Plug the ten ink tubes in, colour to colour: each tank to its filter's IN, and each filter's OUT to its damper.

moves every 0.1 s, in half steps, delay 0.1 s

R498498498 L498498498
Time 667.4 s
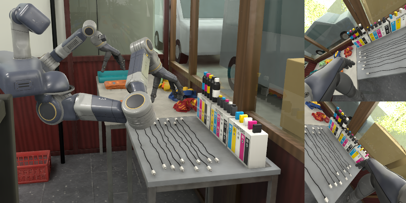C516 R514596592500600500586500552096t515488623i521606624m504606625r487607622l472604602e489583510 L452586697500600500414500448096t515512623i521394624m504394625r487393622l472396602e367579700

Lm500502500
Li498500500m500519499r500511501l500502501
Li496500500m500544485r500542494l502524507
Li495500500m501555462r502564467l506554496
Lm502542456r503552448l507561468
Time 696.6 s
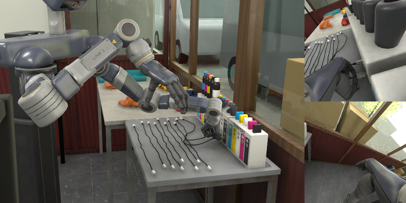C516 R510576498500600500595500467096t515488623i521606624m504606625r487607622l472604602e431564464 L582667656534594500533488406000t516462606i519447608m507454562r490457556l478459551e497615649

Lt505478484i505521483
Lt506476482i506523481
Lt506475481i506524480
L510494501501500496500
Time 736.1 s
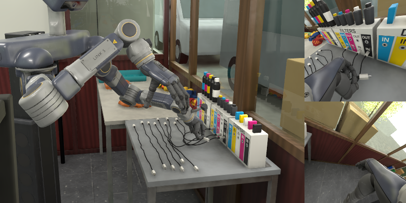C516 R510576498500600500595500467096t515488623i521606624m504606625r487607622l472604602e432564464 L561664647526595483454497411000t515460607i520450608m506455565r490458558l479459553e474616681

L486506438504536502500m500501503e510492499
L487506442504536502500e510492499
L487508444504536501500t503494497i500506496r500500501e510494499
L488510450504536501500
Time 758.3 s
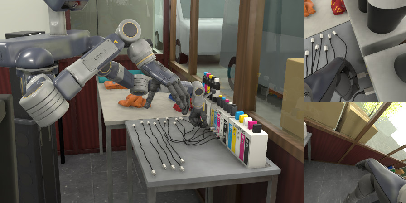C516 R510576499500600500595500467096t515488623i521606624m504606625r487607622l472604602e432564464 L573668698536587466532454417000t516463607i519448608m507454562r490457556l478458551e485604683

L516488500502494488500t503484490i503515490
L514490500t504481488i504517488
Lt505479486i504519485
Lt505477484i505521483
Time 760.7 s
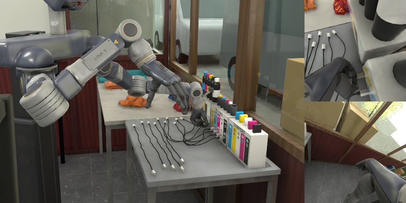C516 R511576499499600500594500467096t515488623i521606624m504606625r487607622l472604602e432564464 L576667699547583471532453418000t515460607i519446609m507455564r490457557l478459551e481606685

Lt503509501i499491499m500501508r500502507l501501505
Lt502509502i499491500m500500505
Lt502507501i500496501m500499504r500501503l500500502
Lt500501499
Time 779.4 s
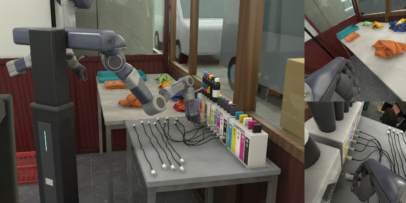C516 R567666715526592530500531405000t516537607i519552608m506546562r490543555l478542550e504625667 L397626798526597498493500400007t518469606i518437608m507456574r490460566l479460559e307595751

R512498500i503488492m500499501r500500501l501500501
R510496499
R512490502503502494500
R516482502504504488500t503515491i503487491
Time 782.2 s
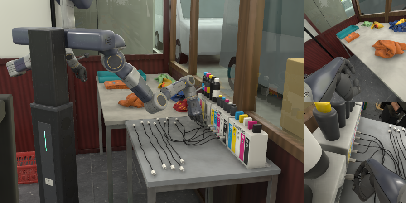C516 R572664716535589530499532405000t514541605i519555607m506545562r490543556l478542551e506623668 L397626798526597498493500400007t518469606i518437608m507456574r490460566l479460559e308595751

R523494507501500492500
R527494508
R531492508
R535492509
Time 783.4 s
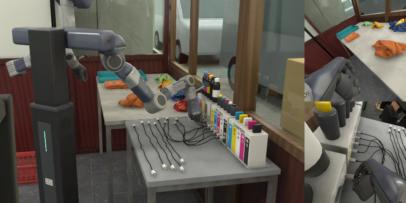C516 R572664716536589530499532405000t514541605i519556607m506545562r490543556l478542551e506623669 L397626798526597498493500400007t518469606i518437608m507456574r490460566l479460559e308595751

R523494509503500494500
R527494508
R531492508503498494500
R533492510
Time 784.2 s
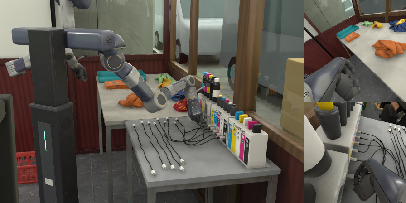C516 R572665717536588530498533405000t514542606i519556607m506545562r490543556l478542551e507623669 L396626798526597498493500400007t518469606i518437608m507456574r490460566l479460559e308595751

R496492498t508522483i506475483
R492492497t506516489i504480487m500500503r500499502l500499501
Rt504503496i501495496m500499506r500499504l501498505
Rt503492501i499506499m500499510r500496507l500499505
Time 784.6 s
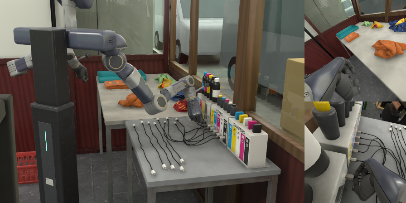C516 R572664717538587531499533406000t514540606i519555608m506545564r490543557l478541551e505625668 L398626798526597498493500400007t518469606i518437608m507456574r490460566l479460559e308595751

Rt504490501i499508499r500498507l501498507
Rt503490502i499508500r500499505
Rt500496500i499504501m500500502r500501503
Rm500500502r500500502
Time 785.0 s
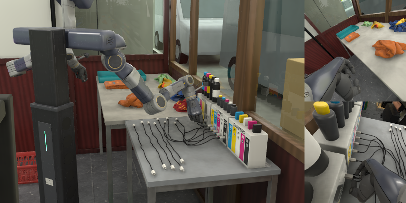C516 R572663717538587531500533406008t518530607i518563607m506544573r490540565l479539559e505625668 L397626798526597498493500400007t518469606i518437608m507456574r490460566l479460559e307595751

Ri500499500
hold
R496496498
R487486494
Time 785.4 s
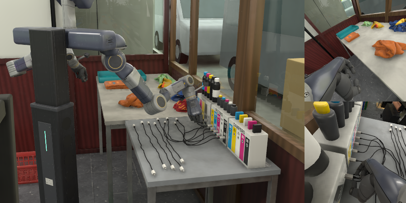C516 R572664717538587531500533406007t517531607i518563608m506543574r490540566l479539559e505625668 L397626798526597498493500400007t518469606i518437608m507456574r490460566l479460559e307595751

R475474491500496500500
R467470494496482498500
R464472499495466493500
R461474509493452491500e481518463
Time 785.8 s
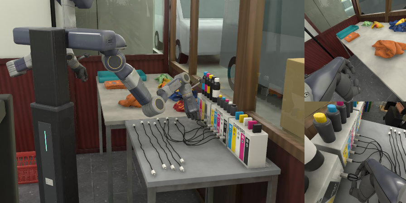C516 R566658716537587533509532406007t517531607i518563608m506543574r490540566l479539559e503627665 L397626798526597498493500400007t518469606i518437608m507456574r490460566l479460559e307595751

R458478517491442491500e481516461
R456486525491438491500e476516465
R458492531493438489500e474516468
R459498535493438489500
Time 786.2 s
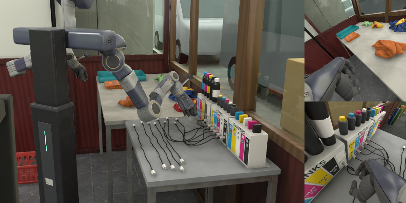C516 R557654721526587542551524417007t517531607i518563608m506543574r490540566l479539559e498631657 L397626798526597498493500400007t518469606i518437608m507456574r490460566l479460559e307595751

R461502537491438489500
R465508540491438489500
R467514540491438491500e487506474
R471518541493438491500e493502473
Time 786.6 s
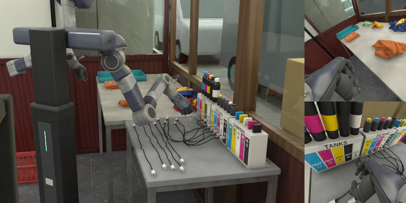C516 R548656730513588545585514449007t517531607i518563608m506543574r490540566l479539559e492634652 L397626798526597498493500400007t518469606i518437608m507456574r490460566l479460559e307595751

R475520537493438489500e493500475
R480524534493438489500e497496473
R486528528491438489500
R493526519493446491500
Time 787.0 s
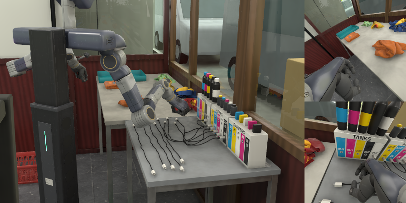C516 R542661738499591542600505493007t517531607i518563608m506543574r490540566l479539559e491634646 L397626798526597498493500400007t518469606i518437608m507456574r490460566l479460559e307595751

R496522512495458493500
R499518506497470496500
R501514504498480498500
R502508500
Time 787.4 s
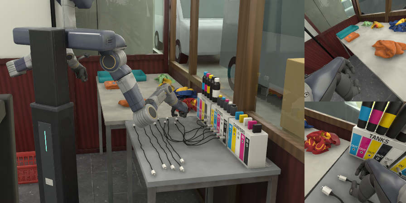C516 R541666741491592537598501522007t517531607i518563608m506543574r490540566l479539559e493632642 L397626798526597498493500400007t518469606i518437608m507456574r490460566l479460559e307595751

R500504498
R498502498500500500500
hold
hold
hold
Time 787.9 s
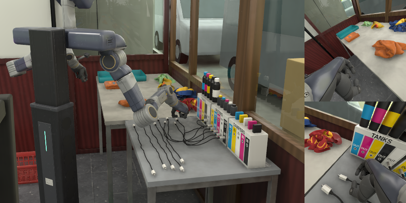C516 R542667741491593537597500524007t517531607i518563608m506543574r490540566l479539559e494631642 L397626798526597498493500400007t518469606i518437608m507456574r490460566l479460559e307595751

hold
R496514518500498498500e509498511
R492530533e511498524
R490534527
R494528511t500504500i500496500
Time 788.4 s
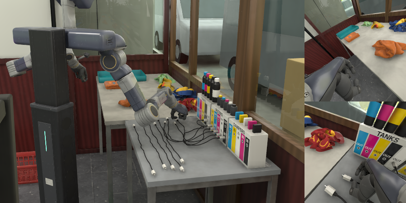C516 R541671746491593536597500525007t517531607i518563608m506543574r490540566l479539559e495631644 L397626798526597498493500400007t518469606i518437608m507456574r490460566l479460559e307595751

R498522500t500505500i500495500
R501516496
R500508498i501495500
Ri501495500
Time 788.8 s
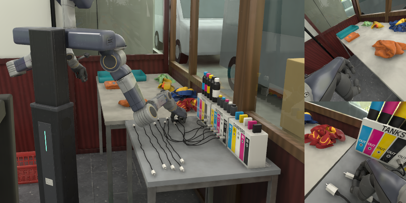C516 R540676746491593536597500525001t517535607i518558608m506543574r490540566l479539559e494632646 L397626798526597498493500400007t518469606i518437608m507456574r490460566l479460559e307595751

Rt500501500i501495500
Ri500499500
Rt501507495i501492494m500500498r500500499l500500499
Rt502517489i503484488m500500497r500500497l500500498
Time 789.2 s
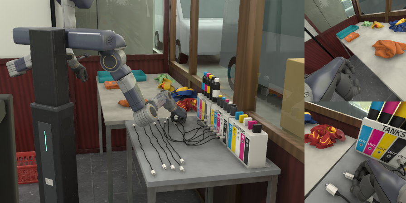C516 R540676746491593536597500525000t517536607i519555608m506543574r490540566l479539559e494632646 L397626798526597498493500400007t518469606i518437608m507456574r490460566l479460559e307595751

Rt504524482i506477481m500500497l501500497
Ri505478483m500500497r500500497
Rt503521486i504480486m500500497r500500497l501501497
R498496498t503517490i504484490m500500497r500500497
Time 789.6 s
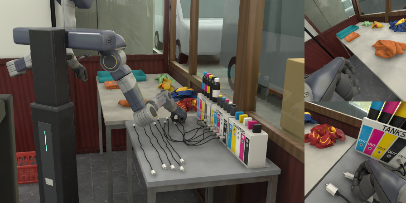C516 R540676746491593536597500525000t518538605i519552606m506544571r490540563l479539557e494632646 L397626798526597498493500400007t518469606i518437608m507456574r490460566l479460559e307595751

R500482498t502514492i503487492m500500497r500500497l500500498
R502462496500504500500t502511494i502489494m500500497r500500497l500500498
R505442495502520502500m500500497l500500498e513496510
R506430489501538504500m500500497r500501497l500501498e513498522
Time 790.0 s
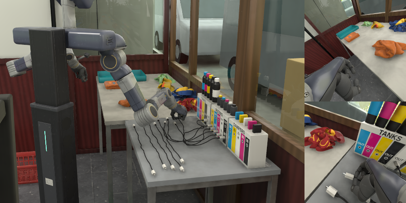C516 R541671746492593537598500522000t517538606i519553607m507544567r491540559l479539553e494632646 L397626798526597498493500400007t518469606i518437608m507456574r490460566l479460559e307595751

R506424483501552504500t502513492i503487492m500500497e514498534
R507426477501560504500t502516491i503485490m500501498l500501499e517494541
R510440471501562504500t503518489i504483488m500501498r499501499l500501499e519490543
R512452467501562504500t504521487i505481486m500501499e519490543
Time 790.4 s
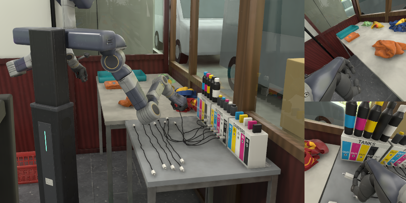C516 R543655742504592539598503482000t517538606i519552607m507544563r491541557l479541552e497631652 L397626798526597498493500400007t518469606i518437608m507456574r490460566l479460559e307595751

R515466466501562504500t504523484i505479484r499502499l500501499e519490543
R515480464501562504500t505525482i506478482e515490540
R519492462501562504500i506478481e511490538
R523502465501562504500e509490538
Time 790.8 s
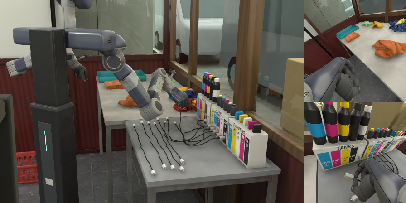C516 R547649735519592535580507440000t516538606i519551607m507545563r490543556l478542551e500629660 L397626798526597498493500400007t518469606i518437608m507456574r490460566l479460559e307595751

R524514467503562504500t505522485i505480485e509490538
R526524469503562504500t504518488i504483488r500501499e507488537
R529534476501562504500t503514492i503487492m500501499e507486541
R533540482501560504500t502511494i502490494e510482546
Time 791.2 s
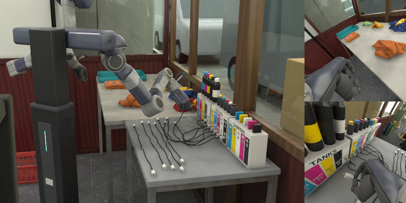C516 R552652728529592527548510413000t516538606i519551608m507545563r490543556l478542551e502627668 L397626798526597498493500400007t518469606i518437608m507456574r490460566l479460559e307595751

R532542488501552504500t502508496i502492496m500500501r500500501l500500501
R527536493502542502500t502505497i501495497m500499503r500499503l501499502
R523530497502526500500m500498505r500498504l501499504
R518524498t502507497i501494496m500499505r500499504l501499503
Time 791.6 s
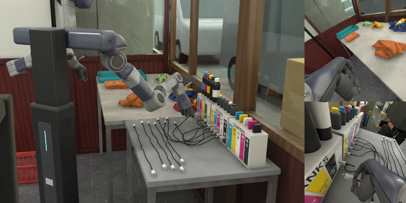C516 R560661725535592514508512401000t516537607i519552609m507545564r490542557l478541552e504623677 L397626798526597498493500400007t518469606i518437608m507456574r490460566l479460559e307595751

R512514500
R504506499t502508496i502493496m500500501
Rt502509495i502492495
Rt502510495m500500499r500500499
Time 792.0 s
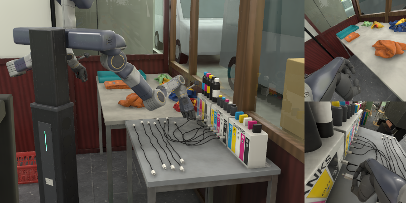C516 R562664725536592514506512401000t517537607i521552608m507544568r490542560l479541554e504622679 L397626798526597498493500400007t518469606i518437608m507456574r490460566l479460559e307595751

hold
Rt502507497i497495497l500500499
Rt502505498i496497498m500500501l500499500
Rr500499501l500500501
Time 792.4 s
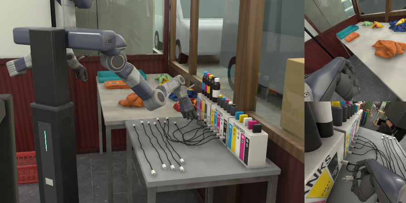C516 R562664725536592514506512401000t516537607i522551608m507544567r490542559l478541554e504622679 L397626798526597498493500400007t518469606i518437608m507456574r490460566l479460559e307595751

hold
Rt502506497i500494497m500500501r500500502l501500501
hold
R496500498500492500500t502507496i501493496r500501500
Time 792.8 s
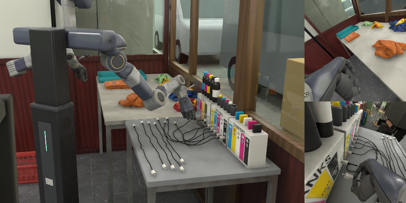C516 R562664725536592514507512401000t516537607i519552609m507544568r490541561l479540555e504622679 L397626798526597498493500400007t518469606i518437608m507456574r490460566l479460559e307595751

R494500499500482500500
R490500501498472498500t502509495i501492495m500500499r500500498l500500499
R488500502498466498500
R485502506498464498500t502510494i501491494m500500498l500501498
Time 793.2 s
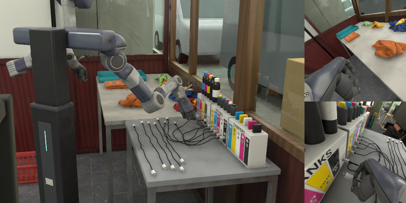C516 R560665726534592519522511403000t516537607i519552609m507544568r490542560l479540555e503625676 L397626798526597498493500400007t518469606i518437608m507456574r490460566l479460559e307595751

R485504510498464498500
R482504512499464496500t502511494i501490493m500501498r500501499e491512473
R480504516499464496500
R480504518498464498500t502512493i500489493m500500498r500501498l500500499
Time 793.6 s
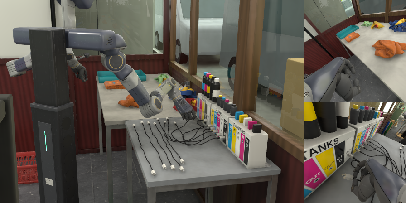C516 R557666729530592526548509413000t517537607i521551608m507544566r490542559l479541553e500629669 L397626798526597498493500400007t518469606i518437608m507456574r490460566l479460559e307595751

R480506518498464498500
R481506520498464498500t503513492i501488492m500500498l500501499
R481508520498464498500
R481508520500466498500r499501499l500501499
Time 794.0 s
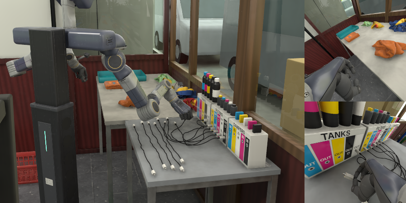C516 R552667734523592532570507429000t516537607i519552608m507544564r490543557l478541552e497631664 L397626798526597498493500400007t518469606i518437608m507456574r490460566l479460559e307595751

R481510520498466498500e493506479
R481508522499464496500
R483510520499464496500
R486510518498464498500
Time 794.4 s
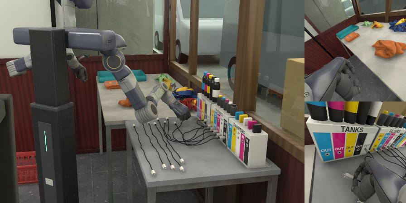C516 R548669738517592535585505447000t516537607i520552608m507545563r490543557l478542551e494633660 L397626798526597498493500400007t518469606i518437608m507456574r490460566l479460559e307595751

R488512517498464498500
R488512515500464498500
R488512513500464498500e497500475
R493512509498464498500
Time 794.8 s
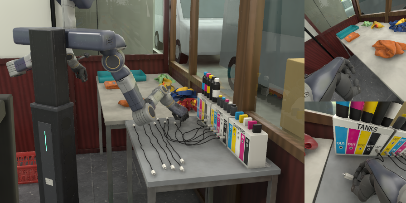C516 R545672743507592538597502476000t516537607i520552608m507545563r489543557l478542551e492634656 L397626798526597498493500400007t518469606i518437608m507456574r490460566l479460559e307595751

R497512506498466498500
R498510502500474498500
R498506498500482498500r500500499
R500502498t502509494i501493494m500500502r500499501l501499501
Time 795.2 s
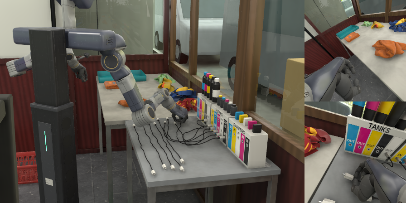C516 R544675744500593538600500498000t516537607i520552608m507545563r489543557l478542551e491634651 L397626798526597498493500400007t518469606i518437608m507456574r490460566l479460559e307595751

R500500498500498500500t502500499i500503498m500500506r501496504l501499503
Rt502495500i499510500m499501508r500498508l501498504
Rt501493500i498511500m499500506r500499507l501498506
Rt500494500m500499505r500500505
